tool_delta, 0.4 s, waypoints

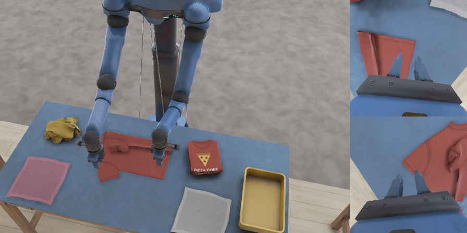R -383 1541 963, 0 100 0, 23 0 97, 33. L -57 1542 983, 0 100 0, -22 0 -97, 34. Base. Camera 1691, 1 77 64, 100 -1 0

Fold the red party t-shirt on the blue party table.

R500500595500500500500 L500501595500500500500 B500500500
